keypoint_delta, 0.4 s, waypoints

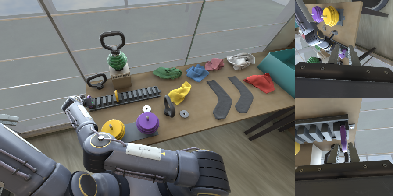R -385 661 462, -16 76 62, -97 0 -25, 22. L -548 469 232, 68 71 18, -68 71 -18, 22. Base. Camera 756, 0 80 60, 100 0 0

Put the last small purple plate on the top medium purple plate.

R495521517500502500500502500 L499501500502499501501498501 B500500500
